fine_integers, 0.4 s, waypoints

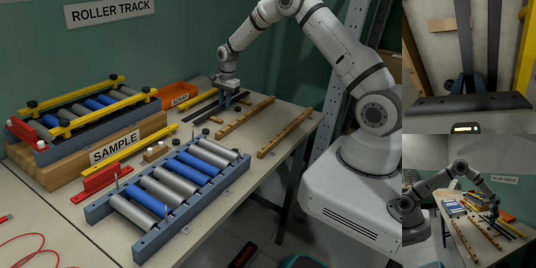R 668 -141 27, 0 0 -100, 100 4 0, 23. Base. Camera -51 850 622, 55 -65 -52, -75 -66 2
66763,-14089,2660,21752,22667,4,2296,0,0,0

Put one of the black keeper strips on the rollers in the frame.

66244,-12125,9698,21754,22664,6,1392,5,-6,5
